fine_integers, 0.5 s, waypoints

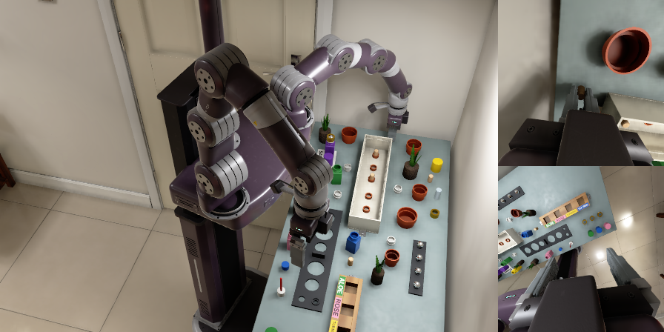R 328 -250 1229, 0 0 -100, 0 -100 0, 94. L 261 627 828, 0 1 -100, 25 -97 0, 15. Base. Camera 622 -917 2210, -39 59 -71, 86 51 -5
32834,-24955,122854,31411,1,-29,9400,26069,62675,82790,-31103,-4018,-88,1498,0,0,0

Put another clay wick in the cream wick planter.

32815,-24992,122856,31420,2,-16,9400,26097,62681,87769,-31181,-4032,-45,1198,44,-3,-8
